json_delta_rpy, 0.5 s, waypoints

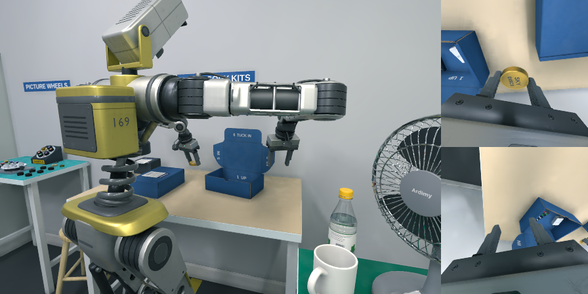R 481 -298 170, 29 23 -93, -62 79 0, 61. L 529 153 110, 33 -9 -94, 25 97 0, 55. Base. Camera -439 -567 415, 85 49 -19, 50 -87 -1

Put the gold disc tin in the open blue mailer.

{"right": {"position": {"x": 0.3, "y": 0.2, "z": 0.4}, "rotation": {"roll": 0.1, "pitch": -0.1, "yaw": -0.1}}, "left": {"position": {"x": 38.4, "y": -189.0, "z": -8.6}, "rotation": {"roll": 0.0, "pitch": -0.1, "yaw": -4.9}, "grip": 0.47}, "base": {"forward": 0.1, "left": 0.0, "turn_left": 0.0}}
